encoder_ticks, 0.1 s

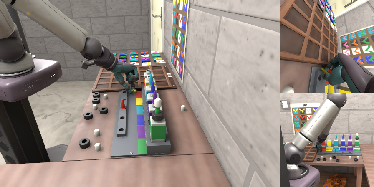R joints 38 44 54 120 -6 -1 -87, 510 136 15, 45 -8 -89, 17 99 0, 0, tips 15 36 124, 16 57 125, 7 43 71, -10 40 63, -21 40 57. Torso joints 595. Base. Camera 797 -510 370, -32 82 -47, 94 34 -4
2482,2548,2659,3409,1975,2042,1063,0,15,36,124,16,57,125,7,43,71,-10,40,63,-21,40,57,595,0,0,2048

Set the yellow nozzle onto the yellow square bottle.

2480,2548,2656,3409,1975,2042,1063,0,17,50,120,19,43,120,7,43,68,-10,40,61,-20,41,54,595,0,0,2048
